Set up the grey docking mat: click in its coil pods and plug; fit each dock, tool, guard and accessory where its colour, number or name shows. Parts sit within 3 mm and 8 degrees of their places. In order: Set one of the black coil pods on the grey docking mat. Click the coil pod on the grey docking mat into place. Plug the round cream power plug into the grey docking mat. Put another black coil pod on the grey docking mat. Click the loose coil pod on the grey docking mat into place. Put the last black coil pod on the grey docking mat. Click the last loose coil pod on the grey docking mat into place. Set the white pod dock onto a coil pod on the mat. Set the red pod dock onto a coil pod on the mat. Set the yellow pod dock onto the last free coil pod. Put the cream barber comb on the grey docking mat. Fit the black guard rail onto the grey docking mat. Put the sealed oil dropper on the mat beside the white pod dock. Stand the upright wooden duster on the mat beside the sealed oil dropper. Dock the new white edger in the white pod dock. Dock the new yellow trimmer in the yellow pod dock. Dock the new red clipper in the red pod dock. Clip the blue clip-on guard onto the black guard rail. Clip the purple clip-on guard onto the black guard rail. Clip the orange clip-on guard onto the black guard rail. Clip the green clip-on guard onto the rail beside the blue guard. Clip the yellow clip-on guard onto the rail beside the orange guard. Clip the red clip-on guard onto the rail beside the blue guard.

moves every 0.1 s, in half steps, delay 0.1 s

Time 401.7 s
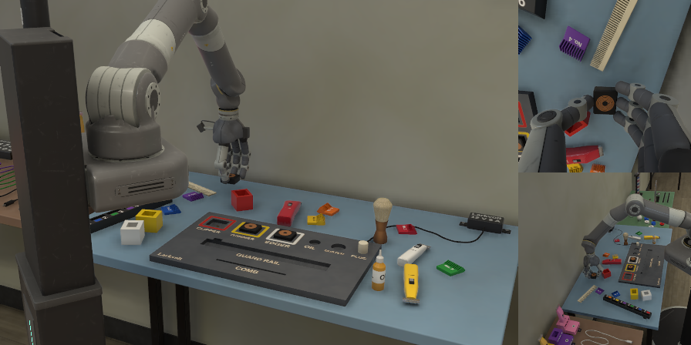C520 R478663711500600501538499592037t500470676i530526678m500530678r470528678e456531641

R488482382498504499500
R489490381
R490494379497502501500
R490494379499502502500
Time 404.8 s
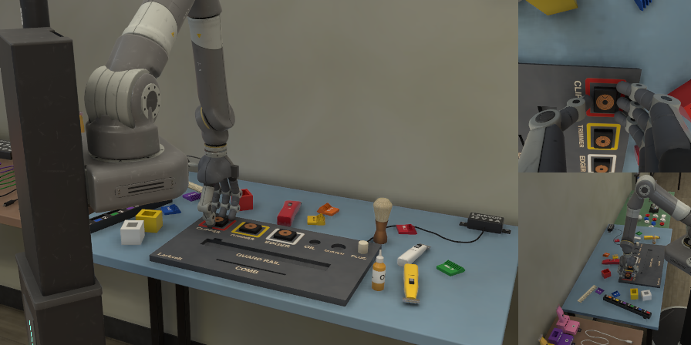C520 R472673652499600501542500591043t500466676i530529678m500533679r470531678e462509625

Rm500506499r500505500
Rm500502499
Rm500499500
R500492500m500499500r500501500
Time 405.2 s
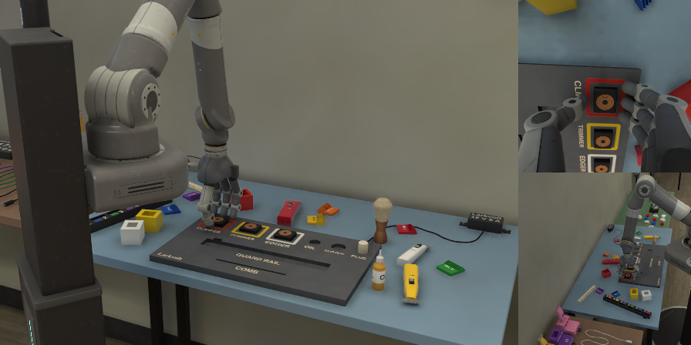C520 R472673652499600501542500591056t500460676i530538678m500540678r470537678e462509625

R500480500
R505478510
R516486531498500499500
R523494542
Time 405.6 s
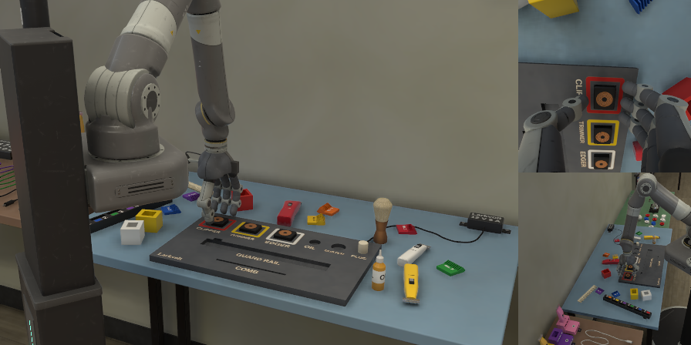C520 R472670653499600501542499591056t500460676i530538678m500539678r470538678e461507623

R520504540
R512512526
R505518510
R501520503
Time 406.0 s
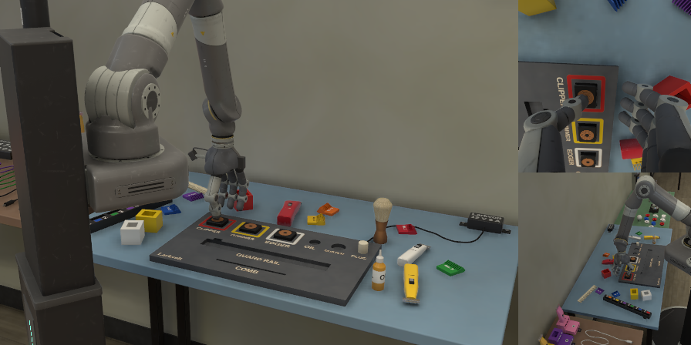C520 R476671661500600500543500591056t500460676i530538678m500539678r470538678e462510626

R500526500
R500528500
hold
Rt500500502
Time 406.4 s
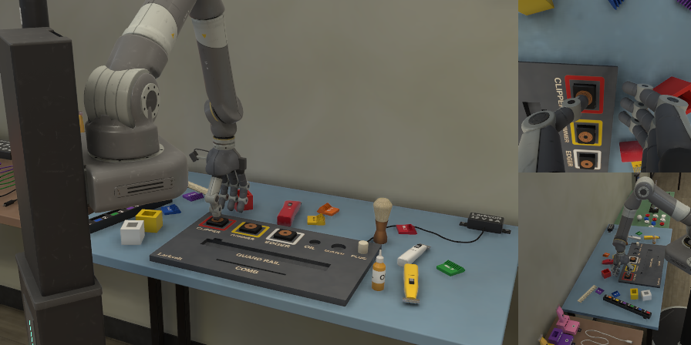C520 R476672661499600498543503590056t500460674i530538678m500539678r470538678e462512627

R500524500
hold
hold
R500508500t500499503i500501500m500501500r500501500
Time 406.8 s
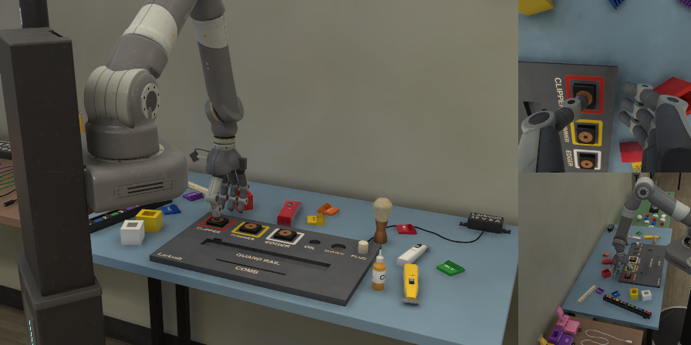C520 R476672661498600497543504590056t500459675i530538678m500539678r470538678e462512627

R497492498508496495500t500498503
R475474487507476497500
R449460473506452499500t500499500
R429466463503430499500t500500499
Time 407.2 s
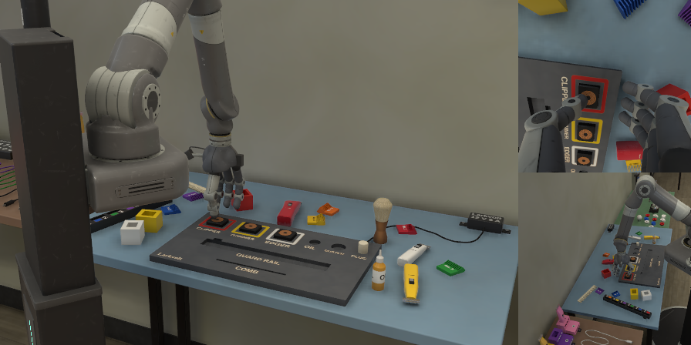C520 R473668659499600499530501595059t500458677i530539678m500539678r470539678e461509625

R415482459503416499500
R409492458500412500500
R407492457500410500500
R407492457500410500500
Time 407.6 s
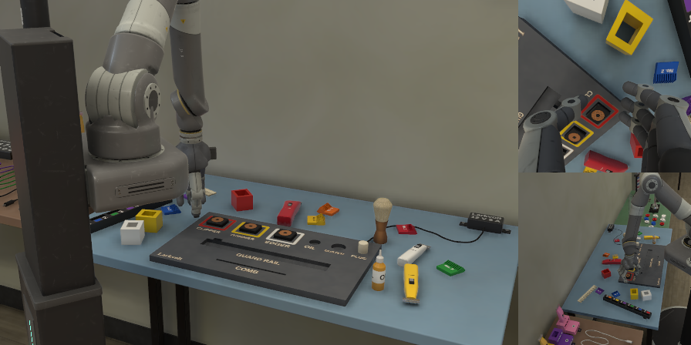C520 R454664650500600500466500594058t500458676i530539678m500539678r470539678e453501620

R407492457500412500500
R408494455499412502500
R410492456497412501500
R415496459498416499500
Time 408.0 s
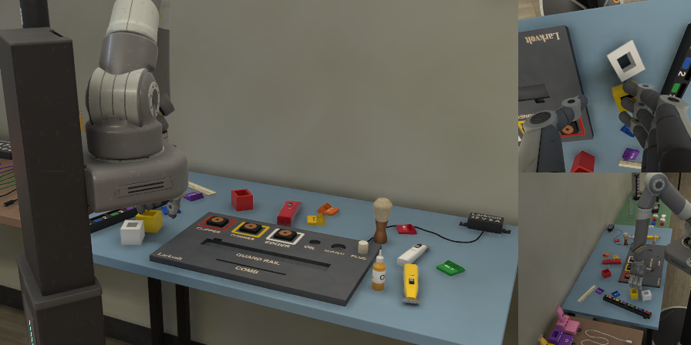C520 R433662640500600500414500551058t500458676i530539678m500539678r470539678e441497618

R422500463500426500500
R447508475500450500500
R473514486499472502500
R491512495
